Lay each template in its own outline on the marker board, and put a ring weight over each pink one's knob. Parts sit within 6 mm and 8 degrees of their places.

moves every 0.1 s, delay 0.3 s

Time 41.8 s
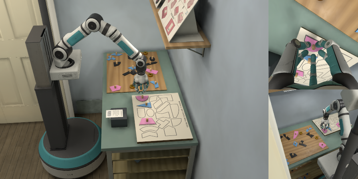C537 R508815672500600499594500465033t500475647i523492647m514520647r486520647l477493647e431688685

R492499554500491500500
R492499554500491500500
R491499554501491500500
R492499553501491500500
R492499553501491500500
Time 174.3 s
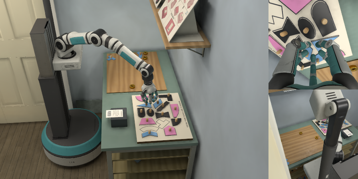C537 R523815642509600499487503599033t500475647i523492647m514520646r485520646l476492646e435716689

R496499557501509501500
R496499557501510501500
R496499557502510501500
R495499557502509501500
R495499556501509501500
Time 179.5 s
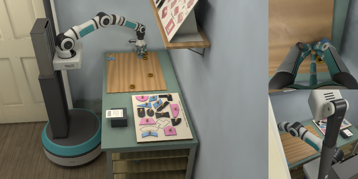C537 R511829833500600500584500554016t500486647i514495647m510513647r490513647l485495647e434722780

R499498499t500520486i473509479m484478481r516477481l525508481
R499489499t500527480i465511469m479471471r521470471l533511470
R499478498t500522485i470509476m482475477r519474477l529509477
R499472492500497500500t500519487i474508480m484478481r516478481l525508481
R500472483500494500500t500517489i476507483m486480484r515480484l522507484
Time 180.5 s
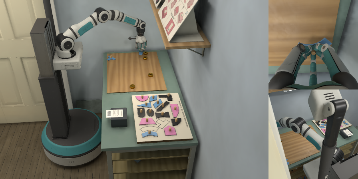C537 R511816824500600500579500562011t500489646i512497646m508511646r492512646l488496646e432711775

R500499445499486500500m489484488r512484488l517506488
R500499445499486500500
R500499446500487500500i482506488l517506489
R501498446500487500500r511484489
R501498445499486500500
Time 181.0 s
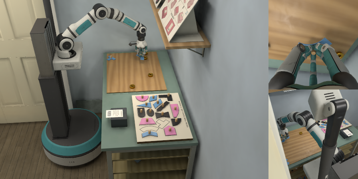C537 R511815797500600500560500580011t500489646i512497647m508512646r492512646l488496646e432699763

R500499445499486500500
R500499445500487500500
R500499446500487500500
R500499446499486500500
R501499446499486500500
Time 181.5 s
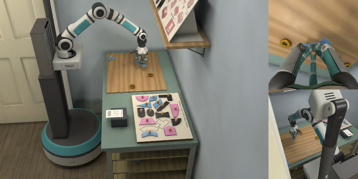C537 R512815768500600500538500592011t500489646i512497647m508512646r492512646l488496646e431692749

R501499445500487500500
R500499445500487500500
R500498445500486500500
R500498446499486500500
R501499446499487500500
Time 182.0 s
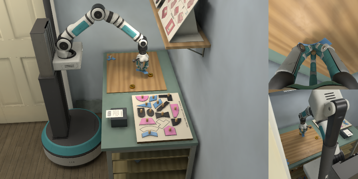C537 R513815739500600500514500599011t500489646i512497647m508512646r492512646l488496646e432690736

R500500446500487500500t500512493m489485489
R500500446500486500500
R500499446499486500500
R500498446499486500500
R501499446500487499500
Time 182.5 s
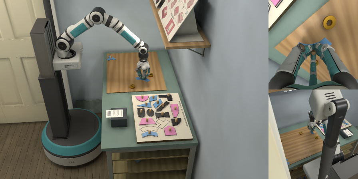C537 R513815710500600501489499599011t500489646i512497647m508512646r492512646l488496646e432691723

R500499447500487499500
R500499453499487500500
R500499462499488500500
R500499472500490500500
R499499480500493500500
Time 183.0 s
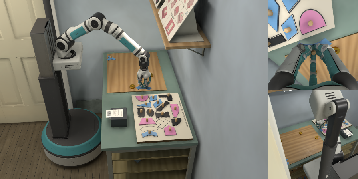C537 R514814681500600500464500593011t500489646i512497647m508512646r491512646l488496646e433695709

R499498490
R499499498499499500500
hold
hold
hold
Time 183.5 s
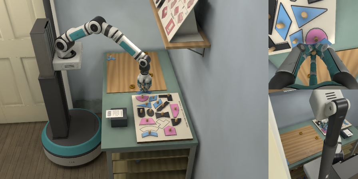C537 R514814669500600500452500588011t500489646i512497647m508512646r491512646l488496646e433699703

hold
Ri483507489r512485489l516507489
R499499501
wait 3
B500497500
B500490500
B500479500
B500467500
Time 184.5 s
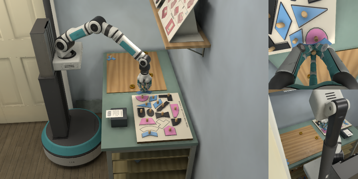C537 R514814670500600500452500588011t500489646i512497647m508512646r492512646l488496646e433699703

B500457500
B499449500
B499443499
B500438499
B500434500
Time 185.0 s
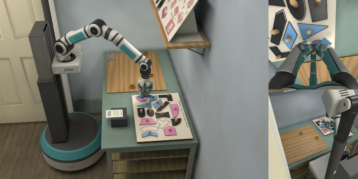C537 R515814654500600499452500588011t500489646i512497647m508512646r492512646l488496646e434699690

B500432500
R499499500 B499433500
B499436499
B499440500
B500446500
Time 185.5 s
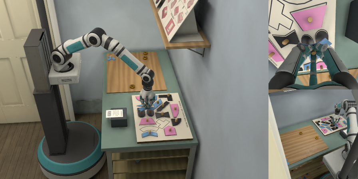C537 R518815619500600500452500588011t500489646i512497647m508512646r492512646l488496646e437699657

B500454500
B500463499
B500473500
B500484500
hold
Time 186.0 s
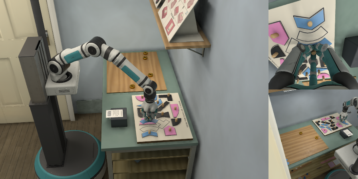C537 R520815590500600500452500588011t500489646i512497647m508512646r492512646l488496646e439699626

hold
B500500500
hold
hold
hold
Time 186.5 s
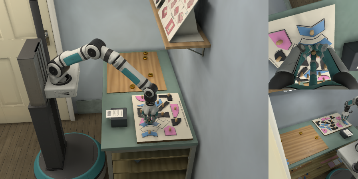C537 R520814585500600500452500588011t500489646i512497647m508512646r492512646l488496646e439699618

hold
hold
R499505501
R499511502
R500518503500499500500
R500521503
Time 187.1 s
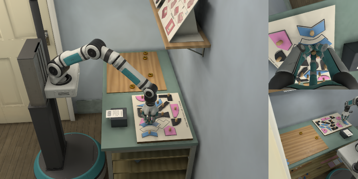C537 R520814584500600500452500588011t500489646i512497647m508512646r492512646l488496646e439699618

R499520503
R499515502t500509495i487505492m491488491r510488491l513504492
R499509501t500503499i495502498m497496498r503496498l504501498
R499504501t500499500i501500500m500501500r500501500l499500500
hold
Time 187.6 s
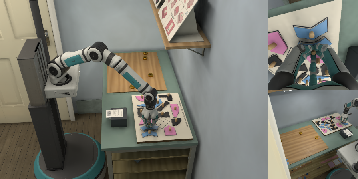C537 R521824585499600500452500588011t500489646i512497647m508512646r492512646l488496646e442704617

Rt500499499m500500499r500501499
Ri501500499m500501499r499501499l499500499
R499500500t500497500i503499500m502502500r498502500l497499500
Rt500492500i507497499m504506500r496505500l493498500
Rt500489500i510496500m506508500r494507500l490497500
Rt500492500i508497500m504506500r496505500l493498500
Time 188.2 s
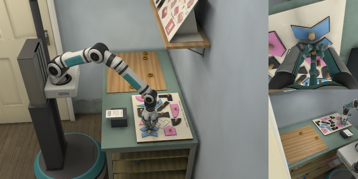C537 R521827586500600500452500588015t500486646i514496647m509513646r491514646l486496646e443706617

Rm502502500r498502500
Ri501499500
R499493500
R499484500
R499478500
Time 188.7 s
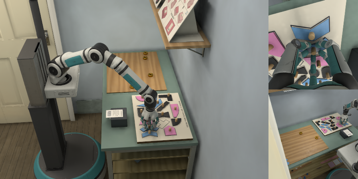C537 R521827586500600500452500588033t500476647i523493646m515520646r486520646l477493646e443706617

R499476501
R498479506
R495484513
R492491523
R489496532
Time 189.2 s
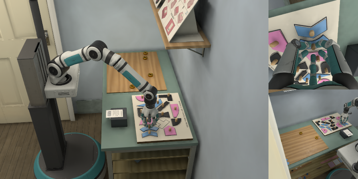C537 R521819586500600500452500588033t500476647i523492646m515520646r486520646l477493646e441701618

R486499541
R483499549
R482499553501499500500
R481499554
R481499554
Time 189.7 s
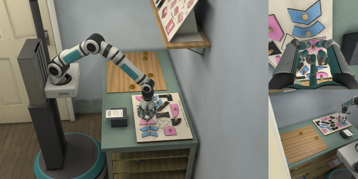C537 R516815599500600499452500588033t500476647i523492646m515520646r486520646l477493646e437693625

R481499554
R482499553
R481499553
R481499553
R482499554
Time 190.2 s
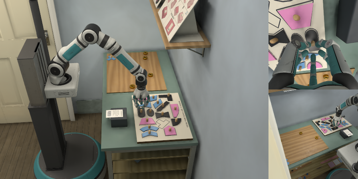C537 R506815628500600500451500587033t500476647i523492646m515520646r486520646l477493646e432683638

R482499553
R481499553
R481499553
R482500553
R482499553
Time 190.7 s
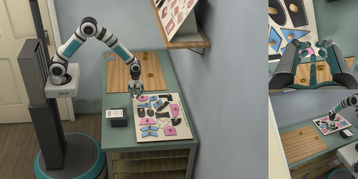C537 R497815658500600500451500587033t500476647i523492646m515520646r486520646l477493646e427679651

R481499553
R481499552
R482499552
R482499553
R481499553
